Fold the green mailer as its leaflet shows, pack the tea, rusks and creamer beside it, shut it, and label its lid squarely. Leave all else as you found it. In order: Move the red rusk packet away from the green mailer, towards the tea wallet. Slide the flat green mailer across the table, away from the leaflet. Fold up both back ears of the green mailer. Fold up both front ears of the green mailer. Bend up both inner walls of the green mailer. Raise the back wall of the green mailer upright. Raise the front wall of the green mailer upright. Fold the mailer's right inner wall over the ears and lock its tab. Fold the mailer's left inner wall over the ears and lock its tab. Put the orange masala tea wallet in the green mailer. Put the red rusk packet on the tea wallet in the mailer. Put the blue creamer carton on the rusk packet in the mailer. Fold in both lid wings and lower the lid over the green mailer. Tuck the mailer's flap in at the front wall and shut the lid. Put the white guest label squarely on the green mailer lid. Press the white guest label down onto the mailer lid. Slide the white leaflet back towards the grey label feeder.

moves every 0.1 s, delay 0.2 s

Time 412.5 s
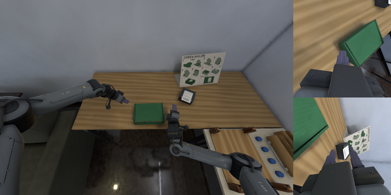C558 R549663332520536591515407534046e603631239 L463665346550586513568470433000e397567277 E500557

R500500500e490517478
Re488516478
Re486515477
Re484515477
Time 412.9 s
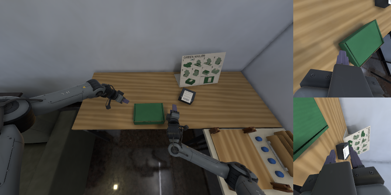C558 R549663332520536591515407534046e598639229 L463665346550586513568470433000e397567277 E500557

Re482515477
Re480514477
R502499501501501499497e481512480 L500499499501501501500
R516498503505505497500e488507489 L498495496504506504500
